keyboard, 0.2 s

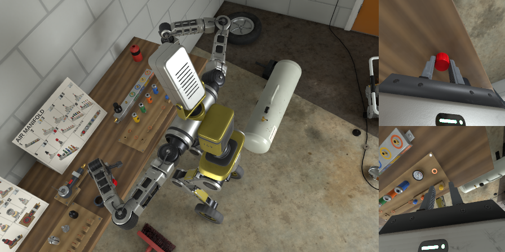R -248 1276 1184, 0 100 0, 73 0 68, 33. L -556 1410 517, 0 100 0, 24 0 -97, 33. Base. Camera 2234, -10 86 50, 99 12 0

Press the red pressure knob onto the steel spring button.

L> r4 q1 x10
